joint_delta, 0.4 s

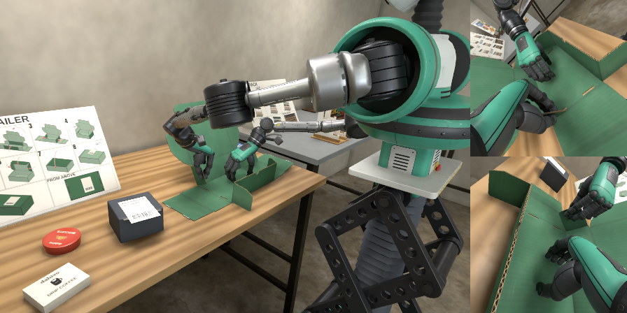R joints 41 12 -50 65 -117 57 132, 505 24 798, 2 2 -100, 26 96 2, 50, tips 15 15 124, 21 79 125, 4 79 125, -12 80 122, -28 82 109. L joints 72 36 -92 56 124 -60 -89, 540 186 845, 3 0 -100, 3 100 0, 2, tips 14 -36 125, 24 -52 126, 6 -54 126, -10 -40 66, -22 -39 60. Torso joints 333. Base. Camera -207 850 1308, 63 -69 -36, -72 -69 6

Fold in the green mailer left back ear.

R493500504489510490482503t500497501i500500500m500500500r500500500l500501500 L496499470510523514501498t508456474i494522488m498519487r500500497l501500497 T499 B500500500
